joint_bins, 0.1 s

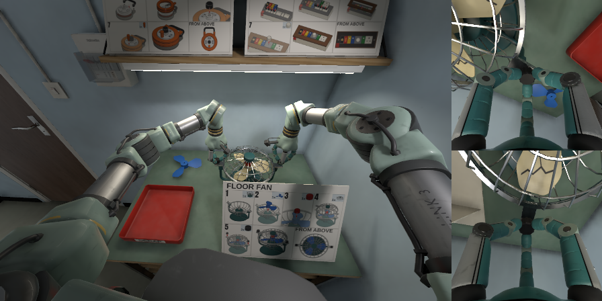R joints 101 4 -138 46 -70 80 -167, 654 -121 1047, 0 0 -100, 99 -14 0, 19, tips 0 -17 145, 15 9 145, -15 8 145. L joints 76 25 -70 73 -150 123 165, 600 173 1045, 0 0 -100, -96 28 0, 19, tips 0 18 145, 15 -9 144, -16 -8 145. Torso joints 499. Base. Head 13 41. Camera 111 20 1543, 74 17 -66, 22 -98 0

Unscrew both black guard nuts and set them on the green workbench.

130 132 132 131 123 131 136 7 128 128 128 128 128 128 128 128 128 132 130 127 129 129 131 126 7 128 128 128 128 128 128 128 128 128 127 128 128 128 128 128
